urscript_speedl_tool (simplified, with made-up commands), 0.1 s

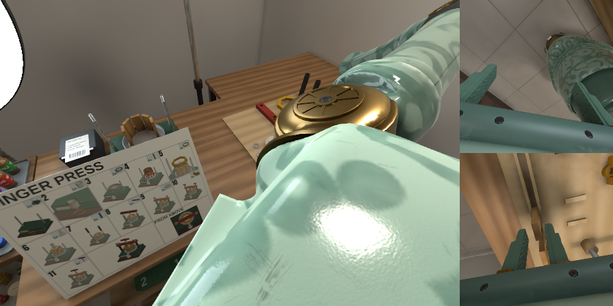R 384 486 562, 0 100 0, -47 0 89, 26. L -244 627 -330, 1 100 0, 45 0 89, 110. Base. Head -63 51. Camera 1408, 0 77 63, 100 0 0

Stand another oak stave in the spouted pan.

right: speedl(in_tool([0.003, 0.001, 0.061, 0.00, 0.00, 0.00]), a=5)
right: rq_move(195)
left: speedl(in_tool([0.000, 0.000, 0.000, 0.00, 0.00, 0.00]), a=5)
left: rq_move(0)
set_base([0.000, 0.000, 0.00])
set_head([0.00, 0.00])
